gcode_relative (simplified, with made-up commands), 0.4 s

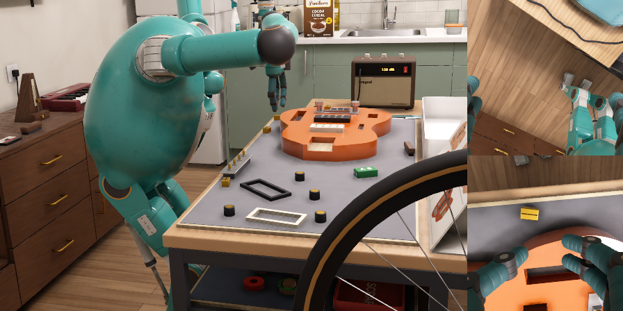R 353 -41 954, 2 5 -100, 18 98 5, 34, tips 0 -26 145, 12 25 146, -12 25 147. L 289 452 1055, 0 0 -100, 34 -94 0, 126, tips 0 75 145, 12 -74 147, -12 -74 147. Base. Camera 468 -1771 1324, -14 95 -29, 99 13 -4

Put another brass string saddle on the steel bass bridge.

T1 G91 G1 X-28.1 Y-10.3 Z-36.1 A0.2 B0.0 C1.9 S33.3
